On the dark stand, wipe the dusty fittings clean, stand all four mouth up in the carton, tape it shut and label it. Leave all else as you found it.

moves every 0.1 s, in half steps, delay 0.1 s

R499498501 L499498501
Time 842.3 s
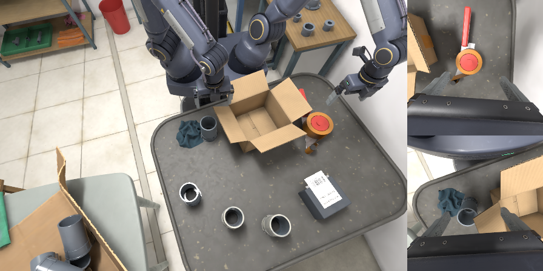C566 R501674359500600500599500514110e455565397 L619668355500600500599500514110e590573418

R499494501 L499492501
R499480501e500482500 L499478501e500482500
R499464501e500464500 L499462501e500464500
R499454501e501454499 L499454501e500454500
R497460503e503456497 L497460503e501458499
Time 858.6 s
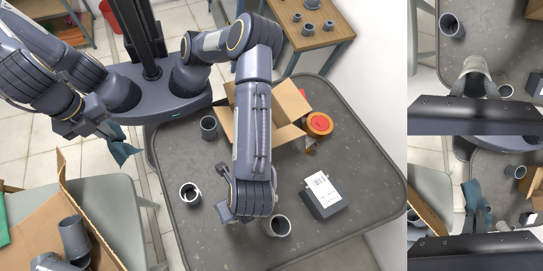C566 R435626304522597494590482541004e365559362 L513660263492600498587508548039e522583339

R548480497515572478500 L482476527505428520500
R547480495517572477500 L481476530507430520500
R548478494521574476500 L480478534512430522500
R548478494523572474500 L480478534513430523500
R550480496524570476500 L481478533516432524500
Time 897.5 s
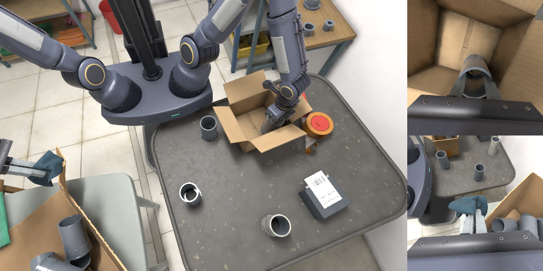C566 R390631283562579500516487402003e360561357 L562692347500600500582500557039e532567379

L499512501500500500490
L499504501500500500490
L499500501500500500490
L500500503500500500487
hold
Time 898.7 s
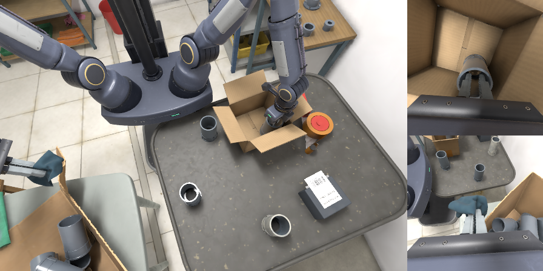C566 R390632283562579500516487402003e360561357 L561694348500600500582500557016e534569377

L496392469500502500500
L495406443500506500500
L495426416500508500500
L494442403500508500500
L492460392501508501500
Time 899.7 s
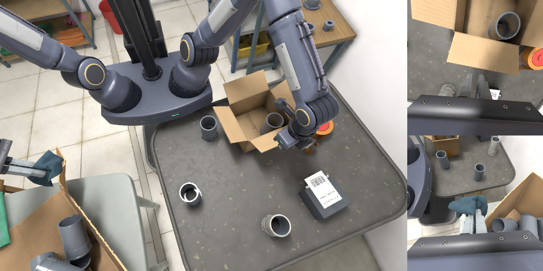C566 R390631283562579500516487402003e360561357 L559667308500600500588500548013e530568369

L491516388497510500500
L493520391497510500500
L493522388500510500500
L492524389500510500500
L490524390499510499500
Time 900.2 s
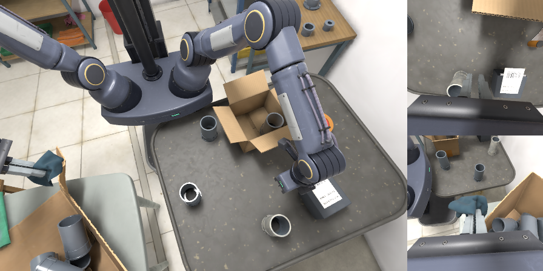C566 R390632283562579500516487402003e360561358 L557671279500600501592500540013e531582346

L492526395499508499500
L494542409499508499500
L497556433497506500500
L499542463
L501516489
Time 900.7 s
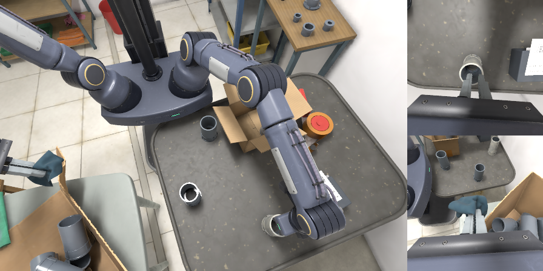C566 R390632283562579500516487402003e360561358 L555681254500600501595500533013e529606326

hold
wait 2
L501498501
hold
hold
L494520503
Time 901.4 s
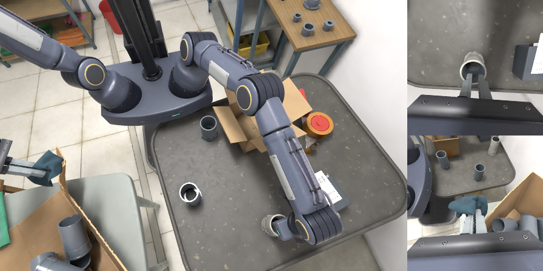C566 R390632283562579500516487402003e360561358 L555683252500600500595500532013e528609324

L489540502
L490552504
L497546503
L500536503
L500524503500500500539
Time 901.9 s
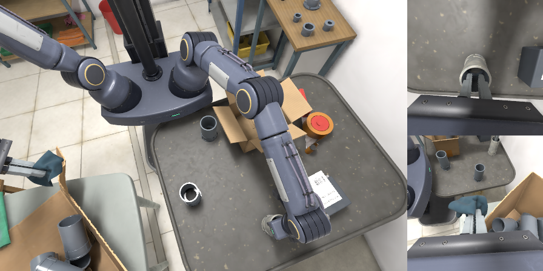C566 R390632283562579500516487402003e360561358 L553692252500600500595500532013e529612323

L499512501
hold
L500500500
hold
hold
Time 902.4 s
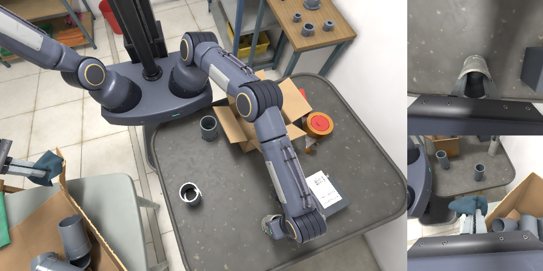C566 R390632283562579500516487402003e360561358 L553696252500600500595500532037e529614323

hold
hold
hold
R541490501504496502500 L498454504
R582480499508492503500 L495412507500504500500
R603474499510490505500 L482400513497522505500
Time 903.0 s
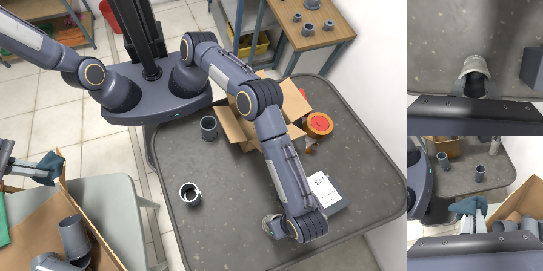C566 R395630283561579503518489402003e360561357 L553691252500600500595500532038e529612323

R603474499510492505500 L468426524495542512500
R603474499510492505500 L456442532492558515500
R603474499510490505500 L450454537491566516500
R603474499511490503500 L445458541488570516500
R602474497511490503500e516520432 L447458540486570518500
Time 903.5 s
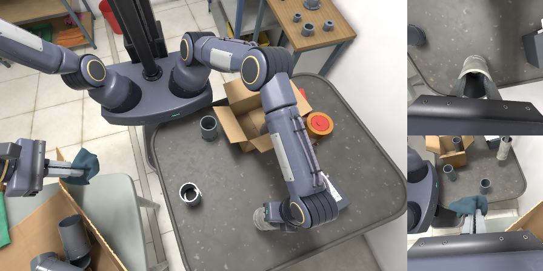C566 R422624282557581515526500404003e362563347 L543674259488599497599512488039e531596333

R601474498511490503500 L447458540483570518500
R601474498510490505500 L445458541481568517500
R603474499510490505500 L444458542478568517500
R603474499510492505500 L445456541475568517500
R602474497511492503500 L447458540472568514500
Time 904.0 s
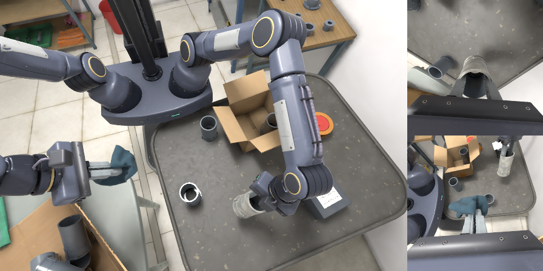C566 R448618281551581528534510407003e370568330 L529664269470595493571517432039e536586346

R602474497511490503500 L444458539469566514500
R601476498511490503500 L444458539469564514500
R594476499508492503500 L445456541467564514500
R558484502504496502500 L447456540464562514500e522492545
R523494501503498500500 L444456539461562513500
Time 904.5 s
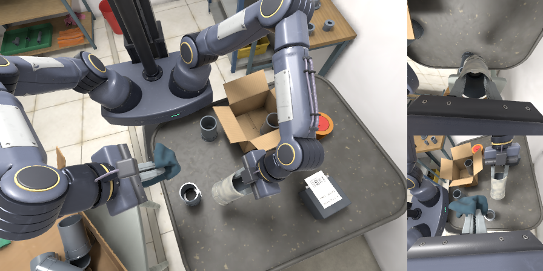C566 R473612280545580539541520411003e392576314 L516654279454588489520498402039e540580359

R499498501 L444456539460560512500
L444458539457560512500
R497498503 L445458541454558512500
R503504506 L445460541453556510500
R523526520 L444460539451554509500
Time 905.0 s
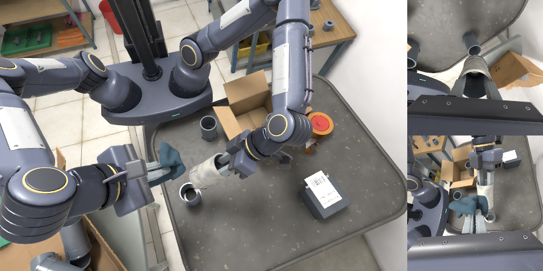C566 R475611280545580540541521411003e395577313 L502644289439578486471461413036e544578371

R546552537 L450464537453550507500
R556564544e510506496 L469476525470530505500
R554562543e512508492 L488490511487512504500
R539546532e512506495
R527532524 L497498500
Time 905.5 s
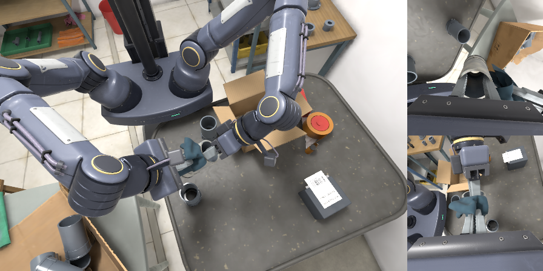C566 R486625288545580540541521411003e397578313 L494638294431571484451439438034e545576379

R512516513
hold
hold
hold
hold
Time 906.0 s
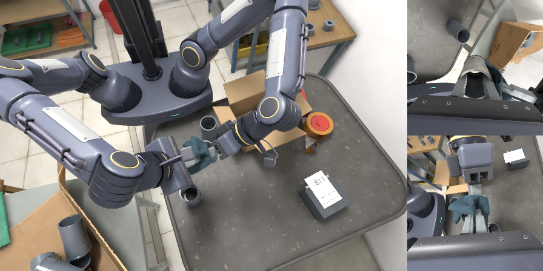C566 R489628290545580540541521411003e399578312 L494638294431571484451439437034e545576379

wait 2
R501502504
R505508509
R508510509
R507508507 L499498501504496502500
R504506507496502498500 L497496503529470509500
R500504508493506498500 L496494501556442514500
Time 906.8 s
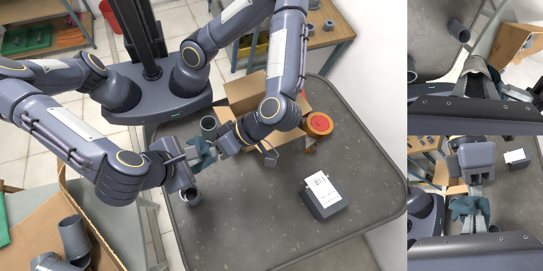C566 R491630291545580539541520411003e399578312 L494638294431571485453441434034e545576379

R498502510493508498500 L494492500571426517500
R498502510493508498500 L493492498574422517500
R500502508493508498500 L496494498575420518500
R499504511493508498500 L496492498575420518500
R499504511493508498500 L496492498575420518500
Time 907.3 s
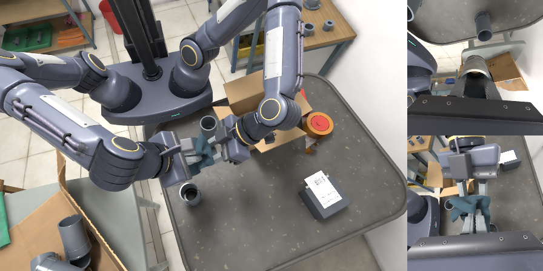C566 R490629292549582530534513407003e396574316 L494639295431571485516494401038e540572378

R501504510490508498500 L493492498575422518500
R501504510492506500500 L493492498575420518500
R501504510493506498500 L495492497575420518500
R501504510493508498500 L493492498574422520500
R501502510492508497500 L493492498574422520500
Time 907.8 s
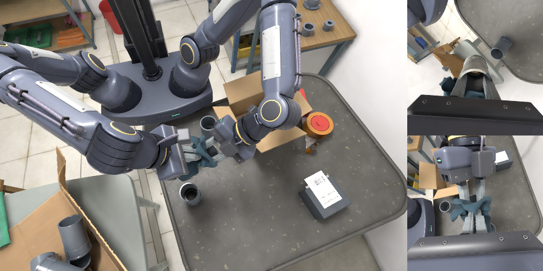C566 R490629292553583520528506404003e393571320 L494639295432571485568554450034e535569377

R501502510493508498500 L494492500575420518500
R501504510493508498500 L494492500575422518500
R500504508492508500500 L494494500575422518500
R500504508492508500500 L494494500575422518500
R500502508490508498500 L494494500575420518500
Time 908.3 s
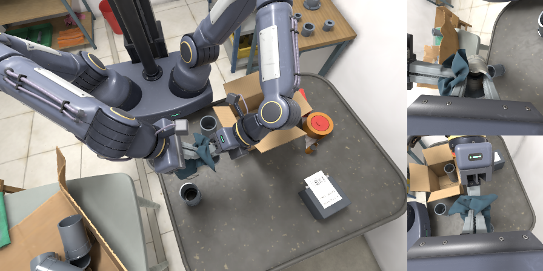C566 R490629293555583510520498402003e390567325 L494638295431571485561567542034e531567376

R501502510492508497500 L496494498575420518500
R500502508492508497500 L496494501575420518500
R500502506493508498500 L497494500575422518500
R500500506492508500500 L496494501575422518500
R500500506490508498500 L496496501575422518500
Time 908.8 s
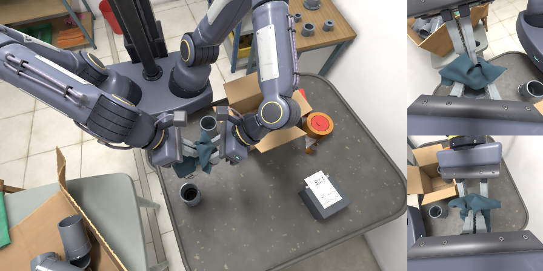C566 R490630295557582500513491401003e389565330 L494638294431571485501522598038e528565375

R498502507492508497500 L497496503575422518500
R498500507492508497500 L496496501575422518500
R500500506492508500500 L497496500575422518500
R500500506492510500500 L496496501574422517500
R500502506492510497500 L497496503574422517500
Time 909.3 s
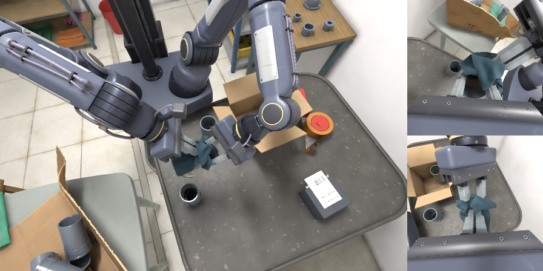C566 R490630295558581490506484402003e388562334 L494638294431571485441456568036e525564374

R500502508493508498500 L496494501568428516500
L496494498545452511500
L496494498518480505500
R501502504500500500500 L494494500
R500502503
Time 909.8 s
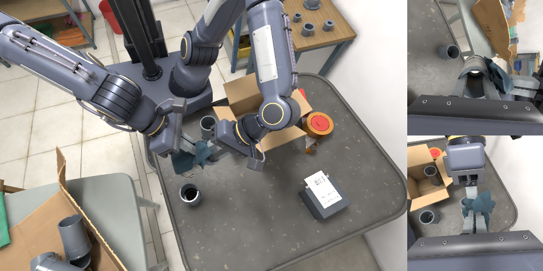C566 R490630296558580484501480402003e388561338 L494638295431571485427433516034e523563374

hold
hold
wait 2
R494512500499498490500
R487520498500496479500
R483526496500494473500
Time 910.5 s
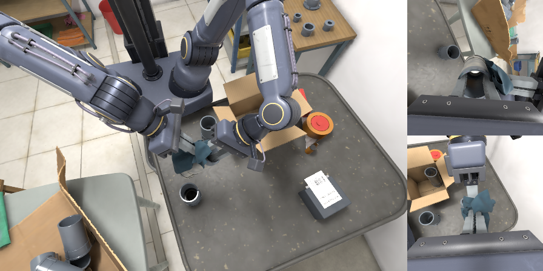C566 R489631296562577484501479402003e387561338 L494638294431571484427433516034e523563374

R483524496501494475500 L494494503494506500500
R489518497504494486500 L494492503468534494500
R496510496507492496500 L494492503438564488500
R502502496507492502500 L496492504423582486500
R503502497507492502500 L496494504420584486500e520508504
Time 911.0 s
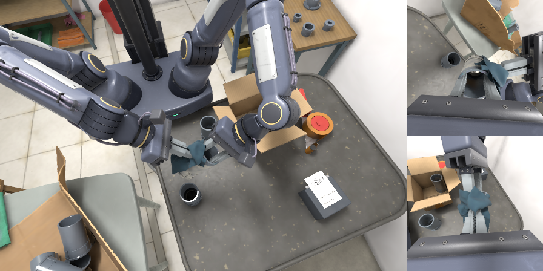C566 R486634295572568491504483402003e378564333 L494638294432572484433448552036e524563374

R501500499507492502500 L494494503416588484500
R501500499508492500500 L494496503419586484500
R500500497508492500500 L496496504417586483500
R500502497508492500500 L496496504417586483500
R500500497507492502500e503518473 L496496504419584484500
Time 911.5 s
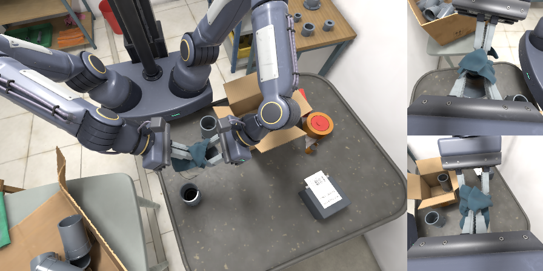C566 R486634294572570501511489401003e378567328 L494638294432571484491513599038e527565375

R500500497508490503500 L496496504417586483500
R500500497508492503500 L497494503419584484500
R501500499508492500500 L494494503417586483500
R501502499508492500500 L494496503419586484500
R501502499508492500500 L494496503420586483500
